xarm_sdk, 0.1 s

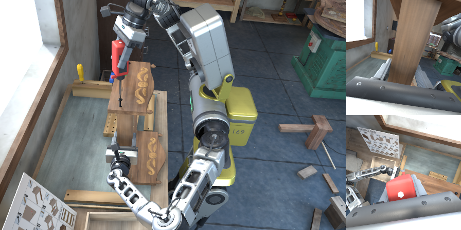R 374 58 637, 31 19 -93, 48 -87 -1, 42. L 352 57 297, -2 -100 0, -100 2 0, 60. Base. Camera 282 883 1166, -9 -74 -67, -99 2 11
right.set_servo_cartesian([374.1, 58.0, 636.9, -179.3, -21.4, 28.7])
right.set_gripper_position(323)
left.set_servo_cartesian([351.8, 56.8, 296.9, 164.8, -89.7, -75.9])
left.set_gripper_position(462)
base.move(0.0, 0.0, 0.0)

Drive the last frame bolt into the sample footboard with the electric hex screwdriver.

right.set_servo_cartesian([375.4, 58.9, 630.9, -179.7, -21.0, 28.8])
right.set_gripper_position(246)
left.set_servo_cartesian([351.5, 56.7, 296.9, 132.9, -89.7, -44.4])
left.set_gripper_position(382)
base.move(-0.2, 0.0, 0.0)
